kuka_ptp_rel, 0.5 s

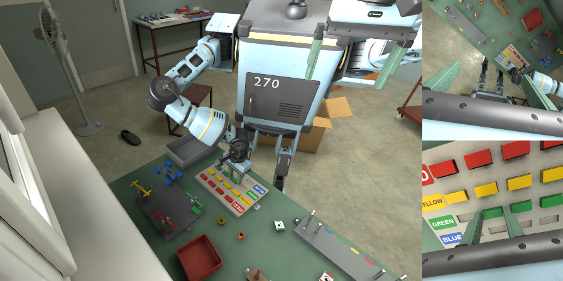R joints 91 25 -123 116 60 -63 133, 298 -104 789, 0 0 -100, -52 -85 0, 38. L joints 134 16 -82 66 -67 115 -122, 474 98 1338, -1 0 -100, 0 -100 0, 110. Torso joints 493. Base. Camera 921 -23 1509, -74 -22 -64, -29 96 1

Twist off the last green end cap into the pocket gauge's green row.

R: PTP_REL {A1 2.31, A2 1.42, A3 1.19, A4 1.41, A5 2.65, A6 -0.89, A7 -1.69}
